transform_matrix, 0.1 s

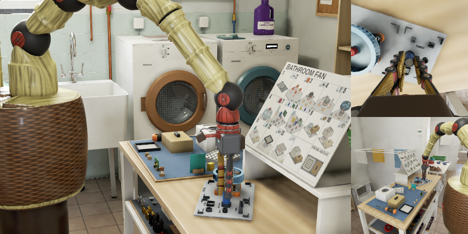R 333 -640 56, 0 0 -100, -50 -87 0, 20. Base. Camera -640 -1631 616, 60 76 -24, 78 -62 0
matrix: 0.867 -0.498 0.003 0.333 -0.498 -0.867 -0.002 -0.640 0.003 0.000 -1.000 0.056; gripper: 0.020
base: 0.000 0.000 0.000

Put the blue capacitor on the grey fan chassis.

matrix: 0.867 -0.498 0.003 0.333 -0.498 -0.867 -0.001 -0.640 0.003 0.000 -1.000 0.053; gripper: 0.010
